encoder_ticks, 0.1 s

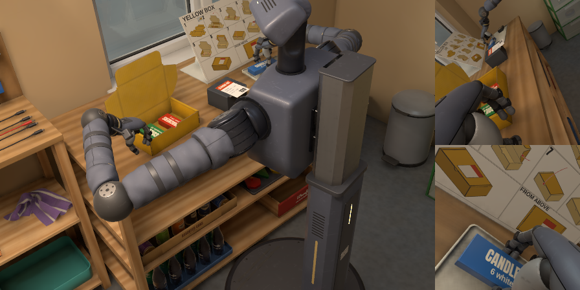R joints 39 71 -44 76 67 -48 16, 569 -566 30, -1 0 -100, 97 -23 -1, 46, tips 15 16 124, 23 77 125, 6 77 125, -10 40 63, -21 39 57. L joints 55 71 -54 109 118 -68 -57, 443 242 142, 2 -16 -99, -9 98 -16, 30, tips 14 -24 125, 24 -69 125, 7 -69 126, -10 -40 66, -21 -40 60. Torso joints 601. Base. Camera -571 940 1064, 55 -57 -62, -75 -66 -6
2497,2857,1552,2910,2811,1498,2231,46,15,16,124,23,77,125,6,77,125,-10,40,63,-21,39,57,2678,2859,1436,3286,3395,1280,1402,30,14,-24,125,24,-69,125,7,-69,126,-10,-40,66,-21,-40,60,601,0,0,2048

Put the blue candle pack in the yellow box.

2532,2879,1570,2939,2822,1439,2231,30,16,31,123,23,68,125,6,68,123,-10,40,60,-20,40,55,2677,2860,1437,3286,3396,1280,1401,30,15,-24,125,24,-69,125,7,-69,126,-10,-40,66,-22,-40,59,601,0,0,2048
